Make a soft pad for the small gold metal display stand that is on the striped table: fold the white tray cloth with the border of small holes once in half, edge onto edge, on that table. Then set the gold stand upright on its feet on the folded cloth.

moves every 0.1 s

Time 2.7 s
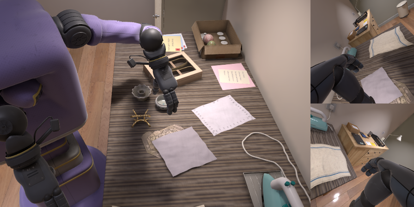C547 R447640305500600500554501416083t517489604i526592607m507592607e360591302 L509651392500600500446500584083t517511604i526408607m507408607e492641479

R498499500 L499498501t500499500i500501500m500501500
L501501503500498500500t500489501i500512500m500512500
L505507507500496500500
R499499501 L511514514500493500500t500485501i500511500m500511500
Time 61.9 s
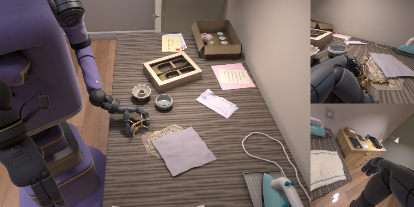C547 R447622305500600501554501416083t517489604i526592607m507592607e359574307 L486705406543561434416501446066t517500606i526419607m507419607e419656488

Lt500499500i500502500m500502500
Lt500495500i500503500
Lt500501500i500501500
Lt500498500i500504500m500504500
Lt500497500i500503500m500502500
Lt500498500i500503500m500503500
Lt500496500i500503500
Lt500501500i500501500m500501500
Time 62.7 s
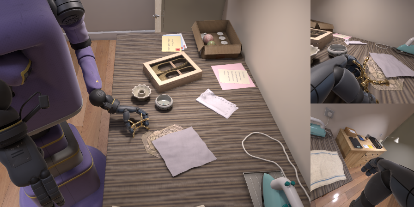C547 R447622305500600501554501416083t517489604i526592607m507592607e359574307 L486705406543561434416500446054t517494606i526424607m507424607e419656488

Lt500501500
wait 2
Lt500499500i500501500m500501500
Lt500495500i500504500m500502500
Lt500499500i500501500m500501500
Lt500494500i500505500m500503500
Lt500490499i500508499m500505499
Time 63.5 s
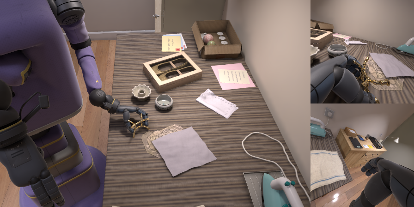C547 R447622305500600501554501416083t517489604i526592607m507592607e359574307 L486704406543561434416500446050t517492606i526426607m507426607e419656488

Lt500488499i500510499
Lt500488498i500510498m500506499
Lt500492499m500505500
Lt500491499i500509499
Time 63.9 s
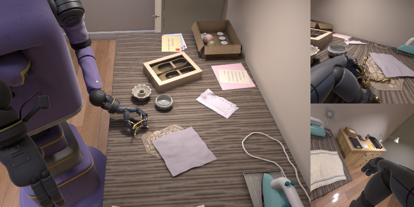C547 R447622305500600501554501416083t517489604i526592607m507592607e359574307 L486704406543561434416500446037t518485605i526433606m507432606e419656488

Lt500491499m500504500
Lt500488499i500509499m500505500
Lt500487498
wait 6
L501494501t498488498i500509498m500505499
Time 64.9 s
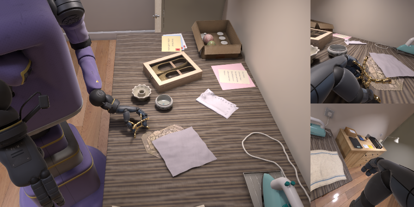C547 R447622305500600501554501416083t517489604i526592607m507592607e359574307 L486704406543561434416500446035t518485606i526434607m507434607e419656488

L503487501
L506479502
L508473503
L509471503e511495508
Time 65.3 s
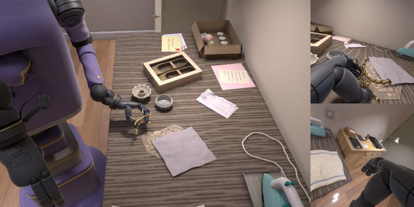C547 R447622305500600501554501416083t517489604i526592607m507592607e359574307 L488697407543561434416500446035t517485606i526434606m507434606e420654490

L509472503e513495507
L507478502
L504485501
L501492501
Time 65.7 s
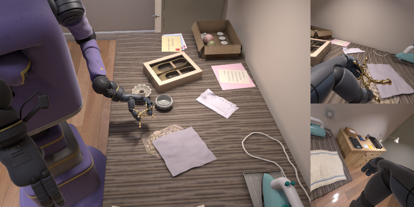C547 R447622305500600501554501416083t517489604i526592607m507592607e359573307 L492688408543561434416500446035t517485606i526434606m507434606e424653493

hold
hold
hold
Le491503495
Le481505490
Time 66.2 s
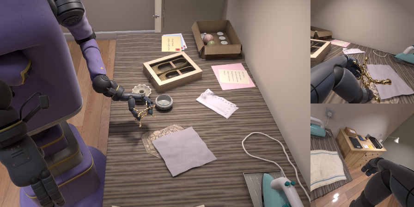C547 R447622305500600501554501416083t517489604i526592607m507592607e359573307 L492687408543561434416500446035t517485606i526434606m507434606e423653492

L499498500e477506488
Le477506487
Le477505486
L502498501501501500500
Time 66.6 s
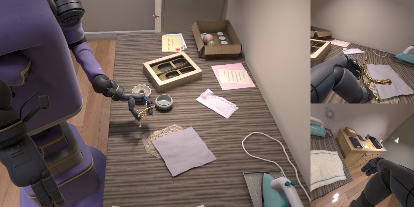C547 R447622305500600501554501416083t517489604i526592607m507592607e359574307 L492687408543561434416500446035t517485606i526434606m507434606e412655487

L506497503504502500500
L512495505507504499500e524499508
L517494506510505499500e533497512
L522493507513507500500e539495512
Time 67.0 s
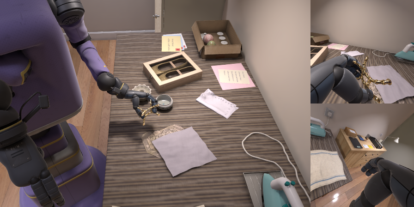C547 R447622305500600501554501416083t517489604i526592607m507592607e359573307 L497686409540567438413506451035t517485606i526434606m507434606e420654490

L524492508514508500500e542492512
L525491508515509500500
L526491508515509500500
L526492508515508499500
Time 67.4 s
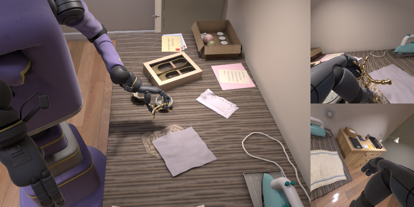C547 R447622305500600501554501416083t517489604i526592607m507592607e359573307 L506683412533579448408514463035t517485606i526434606m507434606e439650495

L525492509515508499500
L525491509515509499500e541478507
L525491508515509500500e541476505
L525492508516508500500e538476502
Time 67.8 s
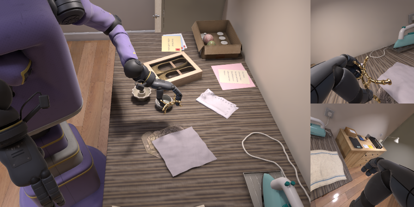C547 R447622305500600500554501416083t517489604i526592607m507592607e359573307 L519681416527590465404522482035t517485606i526434606m507434606e456641498

L525493508515508499500e534476500
L524494508515509499500
L524494509515509500500
L524495509515508500500
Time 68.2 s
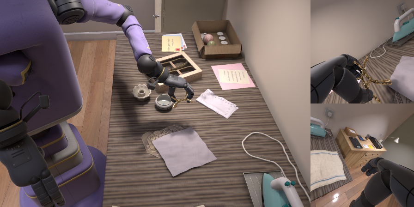C547 R447622305500600500554501416083t517489604i526592607m507592607e359573307 L531679420525596484403525500035t517485606i526434606m507434606e469630498

L523497509515508499500
L523499510515509499500e524475494
L523499510515509499500
L523500510515508499500
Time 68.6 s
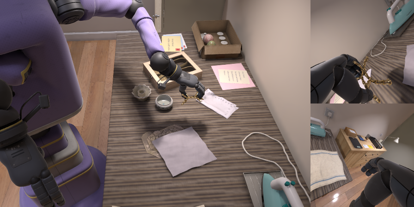C547 R447622305500600500554501416083t517489604i526592607m507592607e359573307 L542679425525597503405524519035t517485606i526434606m507434606e479620496

L522502511515508500500
L521503512515509500500
L521505512515509500500e520478486
L521506512515509499500e522476482
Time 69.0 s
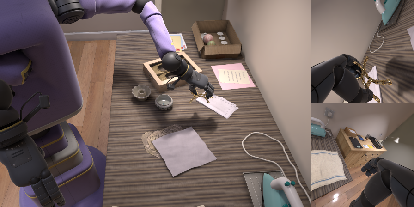C547 R447622305500600501554501416083t517489604i526592607m507592607e359573307 L550681429526595519408519534035t517485606i526434606m507434606e488611491

L521506512515509499500e519480482
L520507512515508500500e515490482
L520506512514507500500e508503487
L519505513514508499500e501514493
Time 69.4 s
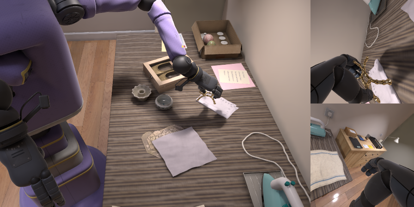C547 R447622305500600501554501416083t517489604i526592607m507592607e359573307 L562685436531587539414508550035t517485606i526434606m507434606e494606484

L518508513514509499500e498523494
L518509512514508500500
L516509510512507500500
L512510508510506499500
